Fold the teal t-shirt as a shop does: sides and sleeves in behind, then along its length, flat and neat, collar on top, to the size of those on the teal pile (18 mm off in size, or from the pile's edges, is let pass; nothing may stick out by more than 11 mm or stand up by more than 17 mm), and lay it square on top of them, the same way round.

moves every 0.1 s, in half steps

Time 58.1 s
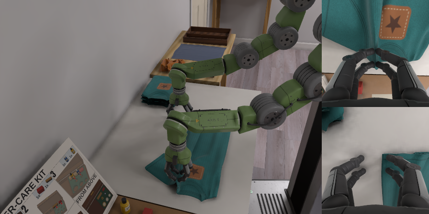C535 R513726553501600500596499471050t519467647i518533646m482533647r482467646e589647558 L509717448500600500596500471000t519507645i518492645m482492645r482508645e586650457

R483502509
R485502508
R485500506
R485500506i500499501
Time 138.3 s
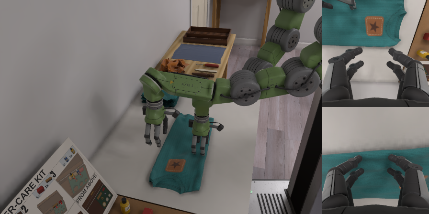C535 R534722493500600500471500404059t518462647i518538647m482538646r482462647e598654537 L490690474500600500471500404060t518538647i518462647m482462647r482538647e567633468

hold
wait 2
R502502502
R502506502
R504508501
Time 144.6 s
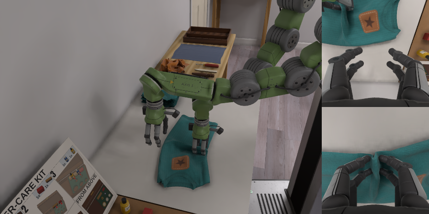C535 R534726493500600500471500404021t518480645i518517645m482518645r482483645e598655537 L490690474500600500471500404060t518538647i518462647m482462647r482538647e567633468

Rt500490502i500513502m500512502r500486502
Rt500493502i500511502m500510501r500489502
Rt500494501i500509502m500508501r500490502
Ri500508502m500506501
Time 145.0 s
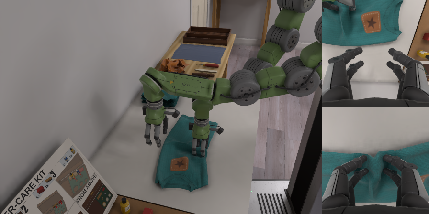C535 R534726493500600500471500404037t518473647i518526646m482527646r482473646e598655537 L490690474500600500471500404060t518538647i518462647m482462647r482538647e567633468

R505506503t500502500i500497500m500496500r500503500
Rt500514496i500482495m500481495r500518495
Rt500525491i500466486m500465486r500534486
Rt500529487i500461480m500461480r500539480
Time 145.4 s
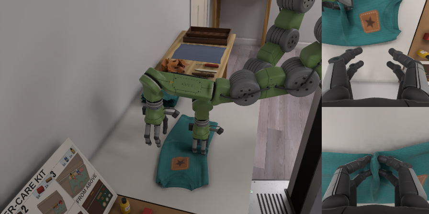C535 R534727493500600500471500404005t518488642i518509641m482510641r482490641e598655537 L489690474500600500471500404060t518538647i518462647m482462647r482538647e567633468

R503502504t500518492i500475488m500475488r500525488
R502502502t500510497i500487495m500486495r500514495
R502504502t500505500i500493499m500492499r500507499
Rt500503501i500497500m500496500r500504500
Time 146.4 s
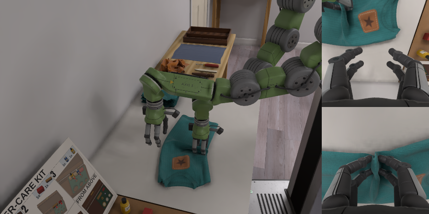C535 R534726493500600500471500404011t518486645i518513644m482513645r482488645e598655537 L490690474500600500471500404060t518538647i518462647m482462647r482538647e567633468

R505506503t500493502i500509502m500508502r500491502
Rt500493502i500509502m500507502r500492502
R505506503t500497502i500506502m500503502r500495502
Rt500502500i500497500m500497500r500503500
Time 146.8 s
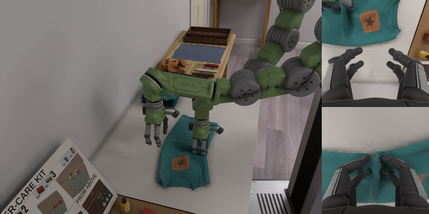C535 R534726493500600500471500404022t518481646i518519646m482520646r482482646e598655537 L490690474500600500471500404060t518538647i518462647m482462647r482538647e567633468

Rt500510497i500486496m500486496r500513496
Rt500515494i500478491m500478491r500522491
R503504504t500519491i500473487m500473486r500527487
R502502502t500514494i500481491m500481491r500519491
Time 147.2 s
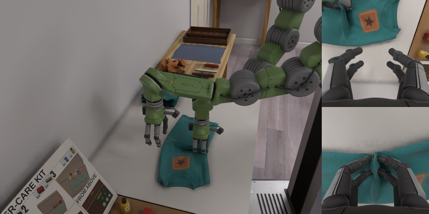C535 R534726493500600500471500404005t518488644i518509643m482510644r482491643e598655537 L490690474500600500471500404060t518538647i518462647m482462647r482538647e567633468

R502504502t500518492i500476487m500476487r500524487
Rt500518491i500474486m500475486r500525486
hold
R502506502t500517492i500475487m500475487r500524487
Rt500526485i500465476m500465476r500535477
Rt500528483i500462473m500462473r500537474
Rr500538473
R502504502t500528483m500461473
Ri500461472
hold
hold
Rm500461472
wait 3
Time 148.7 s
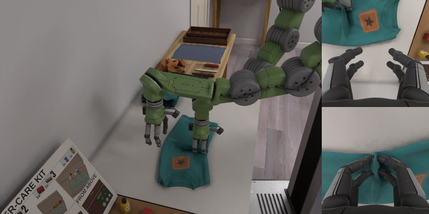C535 R534726493500600500471500404004t518489644i518509643m482510644r482492643e598655537 L490690474500600500471500404060t518538647i518462647m482462647r482538647e567633468

R505502503498500502500 L506502511
R505498503494500503500 L509504521
R503496504493500505500 L512506526
R503492504493500505500 L513508530
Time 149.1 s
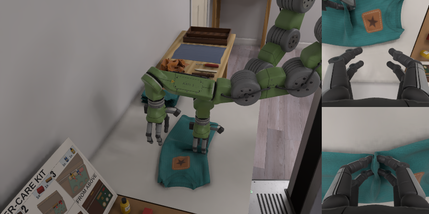C535 R535726493497600496471496404004t518489644i518509643m482510644r482492643e600656539 L491691478500600500471500404060t518538647i518462647m482462647r482538647e568634469

R504490501493500505500 L515512532
R502490502491500507500 L515512532
R502492502489500510500 L515514532
R502494502487500510500 L515516532
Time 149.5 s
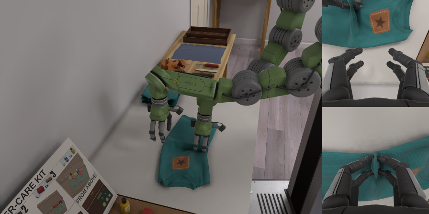C535 R535724493492599489472487405004t518489644i518509644m482510644r482492643e604659542 L494695485500600500471500404060t518538647i518462647m482462647r482538647e570636472

R502494502486500512500 L515520534
R502494502484500513500 L513522534
R503494504484500515500t501528483 L513522532
R503496504484500515500 L513524530
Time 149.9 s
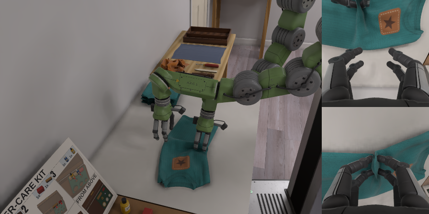C535 R534723494482596478474473407004t518490644i518509644m482510644r482492643e611662547 L496700492500600500471500404060t518538647i518462647m482462647r482538647e572638475

R504498501484500515500 L514526528
R504498501484500515500 L512528525
R504498501486500512500t500528483 L512528523
R502498502489500508500 L512528523
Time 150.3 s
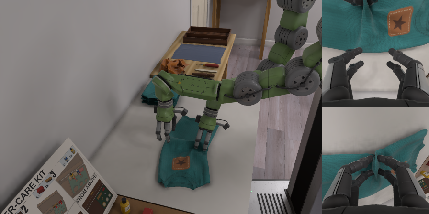C535 R535722493474591467477461411004t518490644i518510644m482511644r482493643e618665552 L499706498500600500471500404060t518538647i518462647m482462647r482538647e573640478

R502498500495502505500i500460470m500460471 L509528517
R502500500 L506526515
L506526513
L508528511
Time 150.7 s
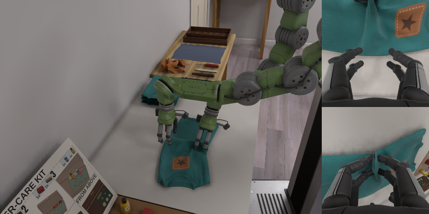C535 R535723494472590467477460411004t518490644i518510644m482511644r482493643e619665553 L500713501500600500471500404060t518538647i518462647m482462647r482538647e573641479

L507528509
L505528507
L505526505
L505526505
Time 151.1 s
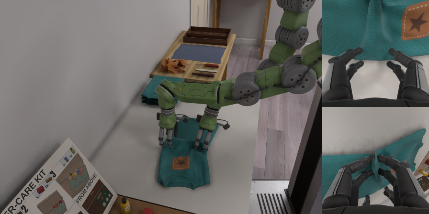C535 R535723494472590467477460411004t518490644i518510644m482511644r482493643e619665553 L500719503500600500471500404060t518538647i518462647m482462647r482538647e573642480

L505522503
L502518502
L502512502
hold
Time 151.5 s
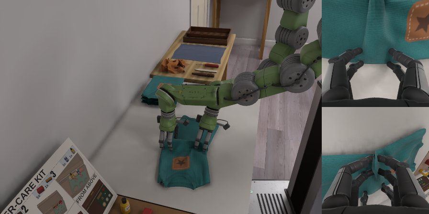C535 R535723494472590467477460411004t518490644i518510644m482511644r482493643e619665553 L500723503500600500471500404060t518538647i518462647m482462647r482538647e572642481

L504498499
hold
hold
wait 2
L500498500
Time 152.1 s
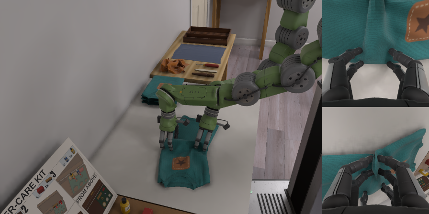C535 R535723494472590467477460411004t518490644i518510644m482511644r482493643e619665553 L501723503500600500471500404060t518538647i518462647m482462647r482538647e573642481

R502500498
hold
R502498500
hold
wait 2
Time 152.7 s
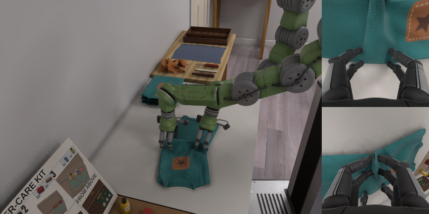C535 R535723493472590467477460411004t518490644i518510644m482511644r482493643e619665553 L500723503500600500471500404060t518538647i518462647m482462647r482538647e572642481

L504502499
L506504497
Re498514498 L508504497e500498498
Re498512498 L508502497e502504500
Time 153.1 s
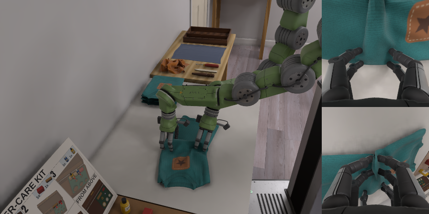C535 R535723493472590467477460411004t518490644i518510644m482511644r482493643e619666553 L501724503500600500471500404060t518538647i518462647m482462647r482538647e573642480

hold
hold
L504500499
hold
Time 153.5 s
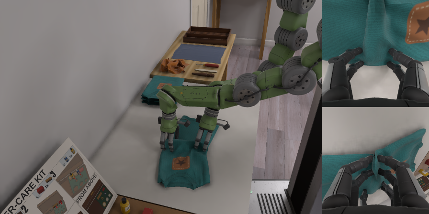C535 R535723493472590467477460411004t518490644i518510644m482511644r482493643e619667553 L501724502500600500471500404060t518538647i518462647m482462647r482538647e573643480

hold
hold
L502502500
L502506500
L502506500
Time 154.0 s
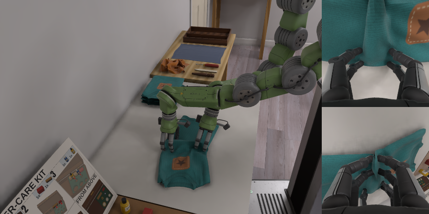C535 R535723493472590467477460411004t518490644i518510644m482511644r482493643e619667553 L501725502500600500471500404060t518538647i518462647m482462647r482538647e573643480

L502506500
L502506500
L502506500
L504506499
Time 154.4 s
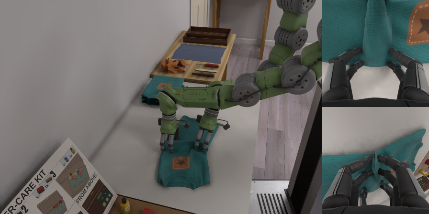C535 R535723493472590467477460411004t518490644i518510644m482511644r482493643e619667553 L501726502500600500471500404060t518538647i518462647m482462647r482538647e573643480

L504506499
Lm500499500
L504508499
hold
hold
Li500499500
Lt500500499
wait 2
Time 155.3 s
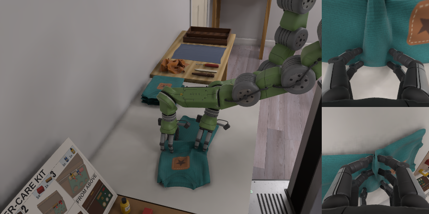C535 R535723493472590467477460411004t518490644i518510644m482511644r482493643e619667553 L501726503500600500471500404060t518538646i518462646m482462646r482538646e572643480

Le496492503
Lt500497500i500505500m500505500r500495500
L504508499t500488499i500517498m500517498r500483498
Lt500481497i500528494m500528494r500472494
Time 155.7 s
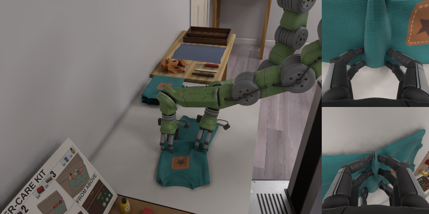C535 R535723493472590467477460411004t518490644i518510644m482511644r482493643e619666553 L501726503500600501471500404045t518532645i518470645m482471645r482530646e572642480

Lt500481496i500526493m500526493r500474493
Lt500488498i500515497m500515497r500485497
L504504499t500495501i500503501m500503501r500496501
Lt500499502i500497503m500498503r500501503
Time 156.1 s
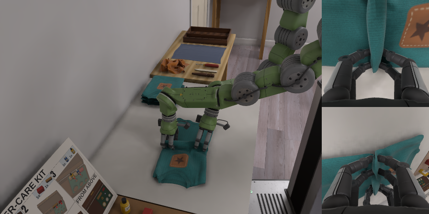C535 R535723493472590467477460411004t518490644i518510644m482511644r482493643e619666553 L501727502500600500471500404013t518517643i518488642m482488642r482513643e572642481

L504506499i500496503m500498503r500502502
Lt500500502m500498503r500502502
Lt500501502i500497502m500497502r500503502
L506510499t500502502i500496502m500496502r500504502
Lt500508502i500491503m500490502r500509502
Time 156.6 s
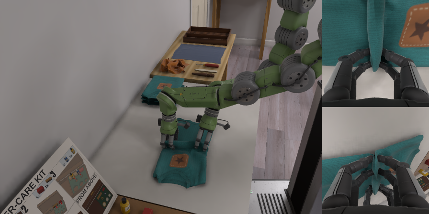C535 R535723493472590467477460411004t518490644i518510644m482511644r482493643e619666553 L501726502500600500471500404015t519517645i518486644m482486644r482515645e572642481

L506510501t500513501i500485502m500484502r500515502
Lt500515502i500484502m500483502r500516502
L506510499t500514501i500484501m500484501r500515501
Lt500510501i500486501m500487501r500512501
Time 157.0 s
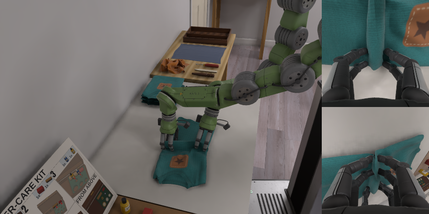C535 R535723493472590467477460411004t518490644i518510644m482511644r482493643e619666553 L501726503499600500471500404040t519529646i518473646m482472646r482528646e572641481

L508508497t500508501i500489501m500490501r500510501
Li500491501m500492501
Lt500497500i500504500m500504500r500496500
Lt500482496i500525494m500524494r500475494
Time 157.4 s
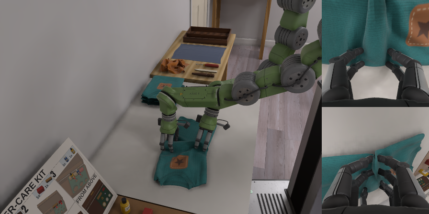C535 R535723493472590467477460411004t518490644i518510644m482511644r482493643e619666553 L501726503500600500471500404053t519534647i518465646m482465646r482534646e572642481

L506508499t500469489i500542484m500542484r500458483
Lt500466485i500546477m500546477r500454476
Lt500478491i500528487m500528487r500472486
L504500499t500490498i500513497m500516496r500483495
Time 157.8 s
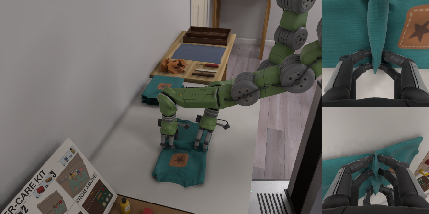C535 R534723493472590467477460411004t518490644i518510644m482511644r482493643e619666553 L501727503500600500471500404004t519512640i518493638m482490639r482510640e572642481

L504502499t500496501i500505501m500507500r500491499
L504506499t500499501i500501502m500503501r500495500
Lt500500501i500499502m500501501r500497500
Lt500501502i500497503m500499502r500499501
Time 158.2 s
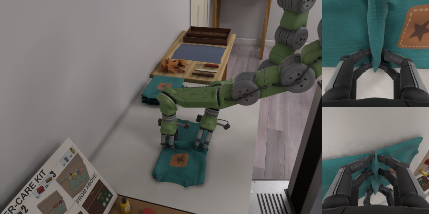C535 R535722493472590467477460411004t518490644i518510644m482511644r482493643e619666553 L501727503500600500471500404007t519513644i518490643m482489643r482512643e572642481

Lt500502502i500497502m500498502r500500501
Lt500506502i500492502m500494502r500506502
Lt500511503i500487503m500488503r500512503
Lt500512503i500486503m500486503r500513503
Lt500512502i500486503m500486503r500513502
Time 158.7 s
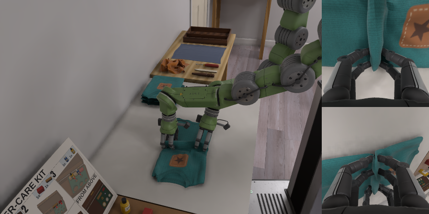C535 R535723493472590467477460411004t518490644i518510644m482511644r482493643e619666553 L501726503500600500471500404021t519519645i518482645m482482645r482519645e572642481

Lt500511502i500488502m500488502r500511501
Lt499509502i500490502m500490502r500510501
L508510497t499507501i500491502m500492502
Lt500498500i500503500m500503500r500496500
